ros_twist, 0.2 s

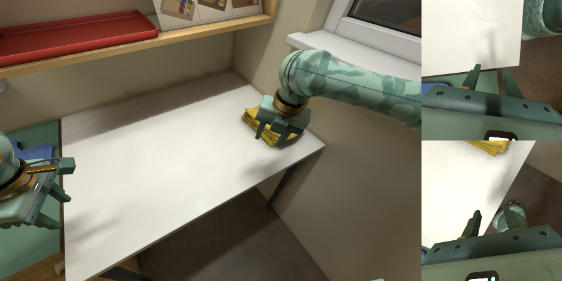R 476 -222 939, 12 4 -99, -52 -85 -10, 49. L 361 299 912, -1 1 -100, -100 0 1, 48. Base. Head -9 49. Camera 165 -12 1317, 65 -10 -75, -15 -99 0

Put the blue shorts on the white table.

right_twist: {linear: {x: -0.045, y: -0.012, z: 0.009}, angular: {x: -0.04, y: 0.01, z: 0.23}}
right_gripper: {position: 0.052}
left_twist: {linear: {x: 0.000, y: 0.000, z: 0.000}, angular: {x: 0.00, y: 0.00, z: 0.00}}
left_gripper: {position: 0.048}
cmd_vel: {linear: {x: 0.000, y: 0.000}, angular: {z: 0.00}}
head: {pan: 0.00, tilt: 0.00}
